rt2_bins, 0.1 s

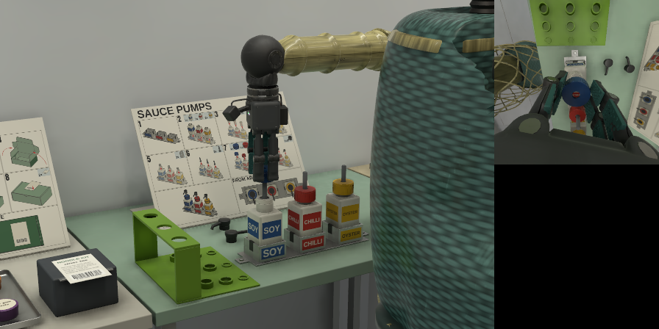R 537 99 194, 1 -1 -100, 94 -33 1, 43. Camera -858 918 660, 84 -47 -27, -49 -87 -1

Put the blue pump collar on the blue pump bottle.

0 128 128 124 128 128 128 180
